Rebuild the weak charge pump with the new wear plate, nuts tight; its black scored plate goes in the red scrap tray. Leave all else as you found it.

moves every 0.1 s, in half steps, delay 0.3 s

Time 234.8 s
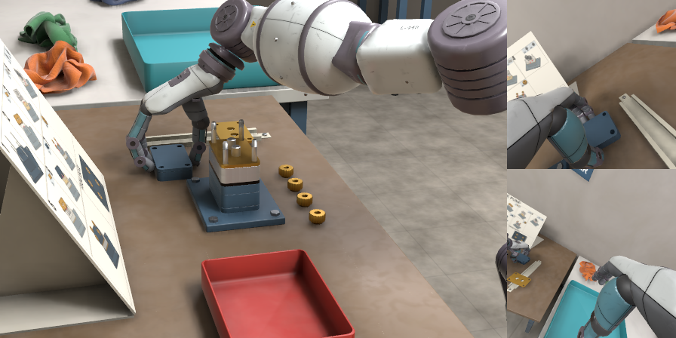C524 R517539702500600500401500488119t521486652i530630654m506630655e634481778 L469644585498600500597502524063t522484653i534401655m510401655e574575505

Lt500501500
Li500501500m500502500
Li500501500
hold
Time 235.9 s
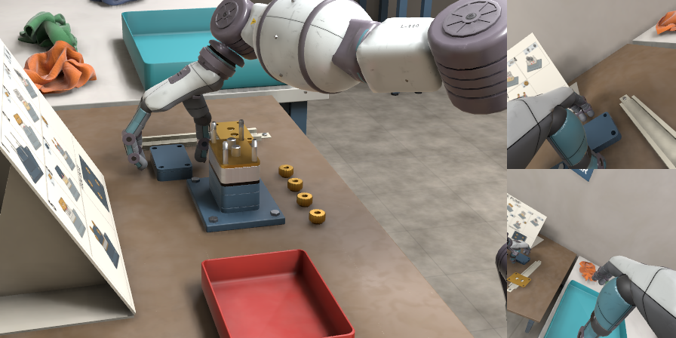C524 R517538702500600500401500488119t521486652i530630654m506630655e634481778 L469642585498600500597502524088t522496653i534388654m509387654e574574505

L517474525500538500500t500509499i500492500m500491500
L523482530500540500500t500505499i500495499
L525490536502540499500m500497500
L525494536500540497500i500499500
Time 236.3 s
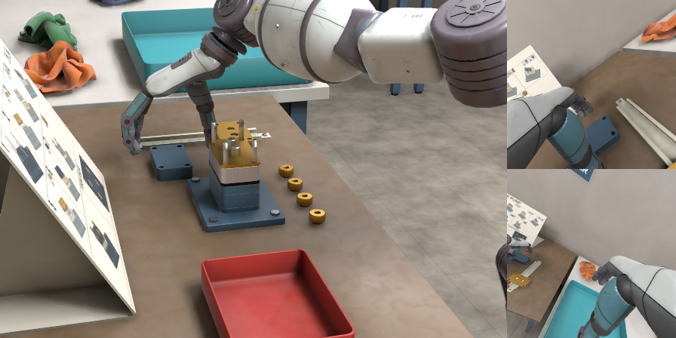C524 R517538702500600500401500488119t521486652i530630654m506630655e634481778 L471637588498600500599502510114t521510653i534375654m509375655e573571502

L525496536500540497500
L525498536502540499500e496480488
L525498536502540499500
L525496536502540499500
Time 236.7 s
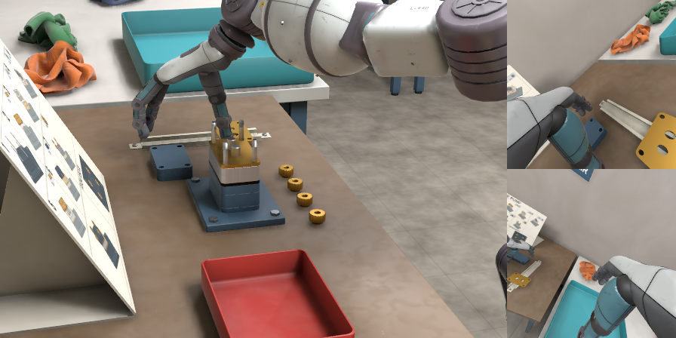C524 R517538702500600500401500488119t521486652i530630654m506630655e634481778 L477634596498600500598502478119t521513652i534371654m509371655e574568498

L527496538502540499500
L525496539502540499500
L525498539502540499500
L525498539502540499500e485478507
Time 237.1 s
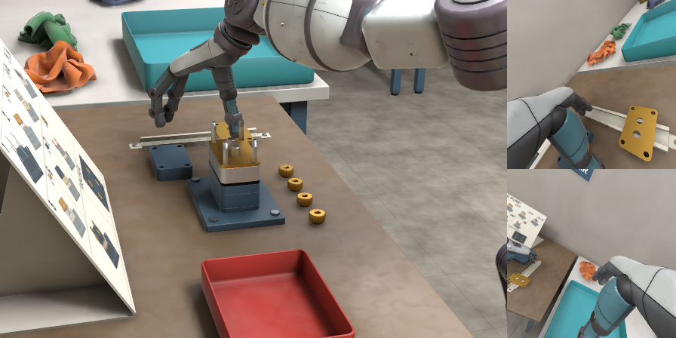C524 R517538702500600500401500488119t521486652i530630654m506630655e634481777 L482634603499600501587502452119t521513652i534371654m509371655e573564497

L527498538502540499500
L525494539502540499500
L525498536500540497500
L523496536500540497500
